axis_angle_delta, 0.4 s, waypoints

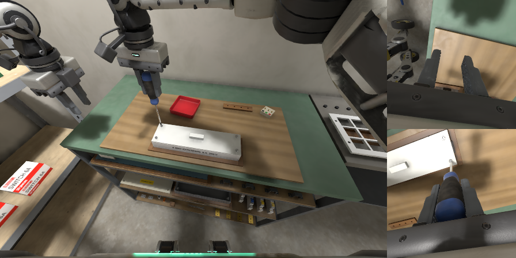R 458 119 210, 0 0 -100, 27 96 0, 29. L 441 338 169, 0 0 -100, 98 -19 0, 33. Base. Head 0 50. Camera 117 0 450, 64 0 -77, 0 -100 0

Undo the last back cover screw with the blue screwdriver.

right position: 0.0 -0.1 0.1; rotation: 0.00 0.00 -1.00 51.9; gripper: 0.0
left position: 0.0 0.0 0.0; rotation: 0.46 -0.89 0.00 0.3
base: 0.0 0.0 0.0
head: 0.4 -1.0
